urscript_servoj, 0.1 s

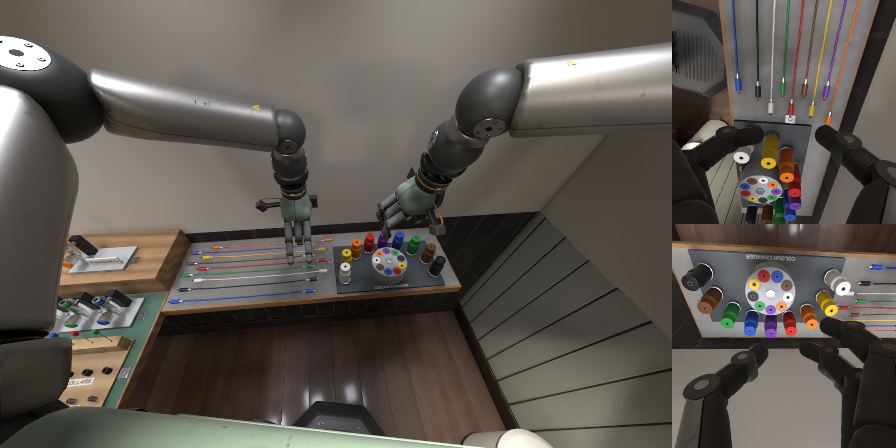R joints 130 32 -120 116 -61 15 66, 528 -120 1120, 22 12 -97, -30 95 5, 29, tips 0 -24 145, 23 41 147, 0 23 147, -23 41 147. L joints 116 23 -124 96 -65 21 -9, 557 142 1025, 0 0 -100, 99 17 0, 45, tips 0 38 137, 23 -102 129, 0 -25 131, -23 -102 129. Torso joints 787. Base. Camera 136 6 1515, 69 6 -72, 8 -100 0
servoj([2.2666, 0.5636, -2.0872, 2.0169, -1.0581, 0.2692, 1.1448]) # right
rq_move(196) # right
set_thumb([0.000, -0.024, 0.145]) # right
set_index([0.023, 0.041, 0.147]) # right
set_middle([0.000, 0.023, 0.147]) # right
set_ring([-0.023, 0.041, 0.147]) # right
servoj([2.0293, 0.3992, -2.1626, 1.6793, -1.1299, 0.3709, -0.1605]) # left
rq_move(164) # left
set_thumb([0.000, 0.038, 0.137]) # left
set_index([0.023, -0.102, 0.129]) # left
set_middle([0.000, -0.025, 0.131]) # left
set_ring([-0.023, -0.102, 0.129]) # left
set_torso([0.787])
set_base([0.000, 0.000, 0.0000])

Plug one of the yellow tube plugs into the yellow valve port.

servoj([2.2689, 0.6041, -2.0846, 2.0671, -1.0280, 0.2210, 1.1002]) # right
set_middle([0.000, 0.023, 0.146]) # right
servoj([1.9857, 0.3481, -2.1703, 1.5929, -1.1136, 0.3666, -0.1749]) # left
rq_move(190) # left
set_thumb([0.000, 0.028, 0.130]) # left
set_middle([0.000, -0.021, 0.131]) # left
set_base([0.000, 0.000, -0.0004])
